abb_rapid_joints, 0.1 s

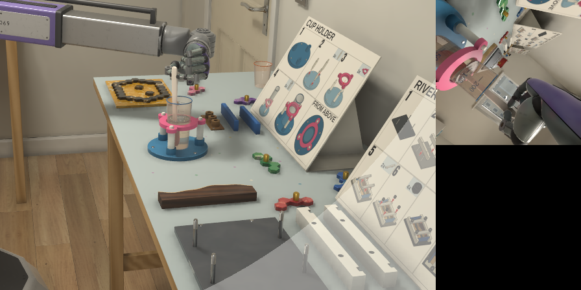R joints 6 87 234 -89 -90 4, 702 -301 189, -69 -72 -2, 72 -69 0, 0, tips 18 36 104, 19 57 103, 7 33 70, -8 29 64, -17 31 56. Torso joints 600. Base. Camera 818 -1889 659, 0 93 -37, 100 2 4
MoveAbsJ [6.4,86.7,233.8,-89.1,-90.1,4.0], vmax, fine, tool0;
g_MoveTo 0.0;
Set_thumb [17.8,36.1,104.5];
Set_index [19.0,57.1,103.4];
Set_middle [6.8,32.8,70.0];
Set_ring [-7.6,29.3,63.5];
Set_little [-17.1,31.3,56.4];
Set_torso [600.2];
Set_base [0.0,0.0,0.0];

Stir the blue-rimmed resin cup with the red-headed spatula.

MoveAbsJ [6.7,86.5,240.3,-89.1,-89.9,4.2], vmax, fine, tool0;
Set_thumb [17.6,39.3,101.1];
Set_index [20.2,51.8,100.2];
Set_middle [6.8,32.9,70.0];
Set_ring [-7.9,29.4,62.5];
Set_little [-16.6,31.0,57.3];
